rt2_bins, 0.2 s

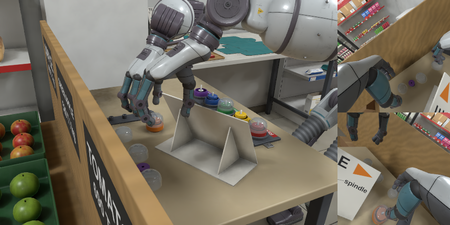R 917 74 102, -1 0 -100, 94 35 -1, 66, tips 22 14 153, 30 101 155, 6 102 155. L 947 300 176, -1 -1 -100, -100 8 1, 66, tips 22 -14 153, 30 -101 155, 6 -101 155. Base. Camera 1214 885 477, -38 -82 -43, -91 42 1

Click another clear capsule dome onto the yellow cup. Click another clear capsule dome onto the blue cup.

0 154 129 119 128 128 128 112 128 128 128 128 128 128 128 128 128 149 132 98 127 129 138 112 128 128 128 128 128 128 128 128 128 128 128 128
